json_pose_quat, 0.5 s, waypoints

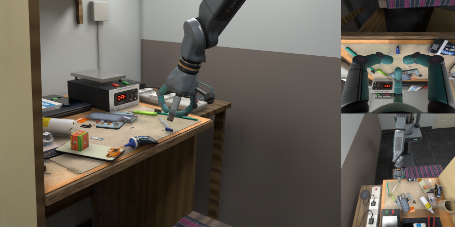R 723 -130 49, 34 0 -94, 47 87 17, 24, tips 0 -20 133, 17 10 133, -17 10 132. Camera 166 614 341, 57 -76 -29, -79 -61 3
{"arm": {"position": [0.723, -0.130, 0.049], "rotation": [0.167, 0.253, 0.952, 0.046], "gripper": 0.024, "thumb": [0.000, -0.020, 0.133], "index": [0.017, 0.010, 0.133], "middle": [-0.017, 0.010, 0.132]}}

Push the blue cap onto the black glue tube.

{"arm": {"position": [0.738, -0.131, 0.014], "index": [0.018, 0.010, 0.133], "middle": [-0.017, 0.010, 0.133]}}
